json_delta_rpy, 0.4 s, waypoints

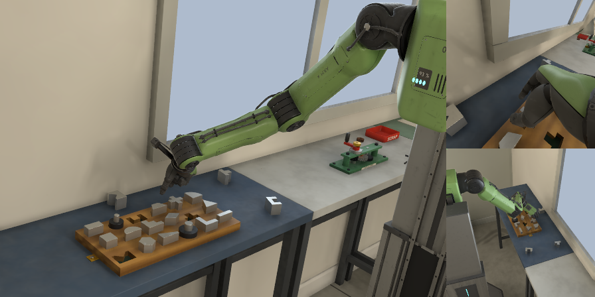R 297 -605 82, 17 -38 -91, -88 -47 3, 20, tips 15 22 125, 15 71 125, 6 43 74, -10 40 66. Camera 1144 559 786, -62 -69 -37, -77 63 12

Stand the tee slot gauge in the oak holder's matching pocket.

{"arm": {"position": {"x": -4.8, "y": -1.5, "z": -0.5}, "rotation": {"roll": -2.8, "pitch": -4.3, "yaw": -6.3}, "grip": 0.22, "thumb": {"thumb_x": -0.1, "thumb_y": -0.1, "thumb_z": 0.0}, "index": {"index_x": 0.3, "index_y": 0.3, "index_z": 0.0}, "middle": {"middle_x": -0.1, "middle_y": 0.1, "middle_z": 0.2}, "ring": {"ring_x": 0.0, "ring_y": 0.1, "ring_z": -0.3}}}
